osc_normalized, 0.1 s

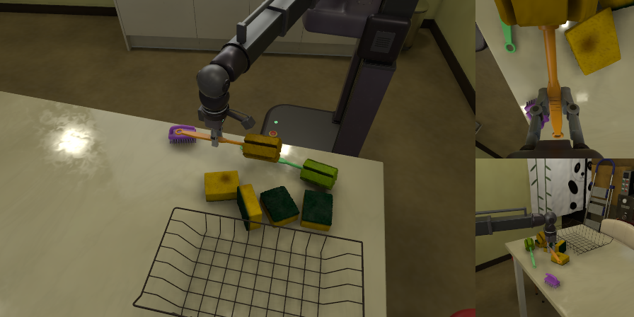R 277 819 118, 0 0 -100, 12 99 0, 16. Camera 69 1413 801, 16 -61 -77, -97 -25 0

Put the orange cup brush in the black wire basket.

[-0.035, 0.087, 0.001, 0.017, -0.010, 0.014, 1.00]
